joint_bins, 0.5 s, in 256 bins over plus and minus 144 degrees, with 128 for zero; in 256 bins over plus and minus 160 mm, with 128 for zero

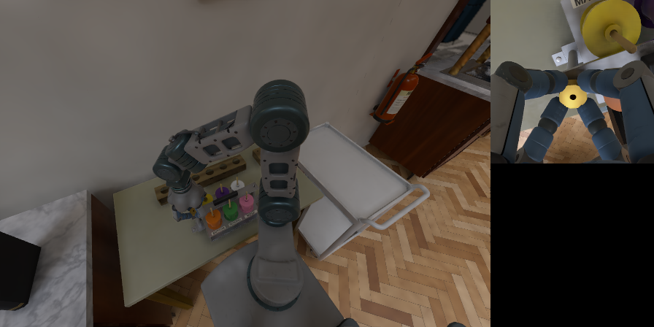R joints 33 -87 0 130 1 49 -150, 368 132 140, 2 0 -100, -92 -39 -2, 21, tips 0 -19 157, 20 0 157, 0 21 156, -20 0 157. Torso joints 585. Base. Camera 8 125 754, 57 -32 -76, -49 -87 0

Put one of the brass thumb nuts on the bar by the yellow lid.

125 130 130 127 129 130 160 10 128 128 128 128 128 128 128 128 128 128 127 128 128 128 128 128
